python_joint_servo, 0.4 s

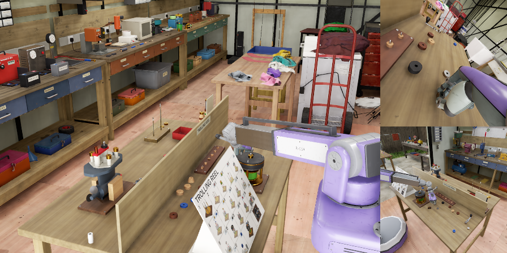R joints 44 76 256 -37 -64 79, 538 -606 16, 0 0 -100, -35 -94 0, 8, tips 15 34 122, 24 57 122, 6 57 123, -8 29 70, -16 30 61. Torso joints 701. Base. Camera 124 1181 907, 33 -87 -36, -94 -35 0
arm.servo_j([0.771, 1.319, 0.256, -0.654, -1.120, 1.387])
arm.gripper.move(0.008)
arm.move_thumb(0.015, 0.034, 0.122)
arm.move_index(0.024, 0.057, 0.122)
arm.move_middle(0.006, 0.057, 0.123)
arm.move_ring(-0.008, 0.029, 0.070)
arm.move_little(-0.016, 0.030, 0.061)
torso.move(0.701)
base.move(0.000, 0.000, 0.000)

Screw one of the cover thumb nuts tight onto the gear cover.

arm.servo_j([0.767, 1.356, 0.226, -0.618, -1.061, 1.237])
arm.gripper.move(0.000)
arm.move_thumb(0.015, 0.045, 0.118)
arm.move_index(0.023, 0.053, 0.121)
arm.move_middle(0.006, 0.051, 0.121)
arm.move_ring(-0.008, 0.028, 0.065)
arm.move_little(-0.016, 0.030, 0.058)
